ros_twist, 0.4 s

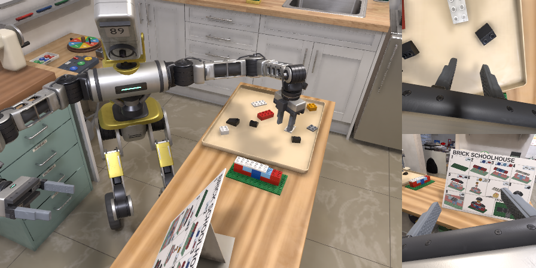R 639 -246 213, 40 91 -7, 87 -36 33, 110. L 377 521 86, 1 0 -100, 97 24 1, 44. Base. Camera 1235 -91 818, -75 25 -61, 31 95 1

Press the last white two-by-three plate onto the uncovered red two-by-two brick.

right_twist: {linear: {x: 0.000, y: 0.000, z: 0.000}, angular: {x: 0.00, y: 0.00, z: 0.00}}
right_gripper: {position: 0.110}
left_twist: {linear: {x: -0.116, y: 0.139, z: -0.039}, angular: {x: 0.01, y: 0.01, z: 0.83}}
left_gripper: {position: 0.044}
cmd_vel: {linear: {x: 0.000, y: 0.000}, angular: {z: 0.000}}
